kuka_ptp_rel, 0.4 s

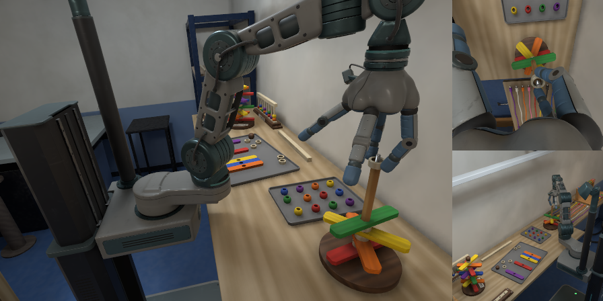R joints 14 27 13 70 0 97 8, 501 -289 278, 0 0 -100, 64 -77 0, 139, tips 0 -126 136, 32 0 163, 0 32 163, -126 0 136. Torso joints 589. Base. Camera 178 -643 498, 14 90 -42, 98 -19 -8

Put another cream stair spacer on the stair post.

PTP_REL {A1 -2.32, A2 3.53, A3 -1.28, A4 12.91, A5 -1.30, A6 -11.94, A7 -0.13}
GRIP(137.0)
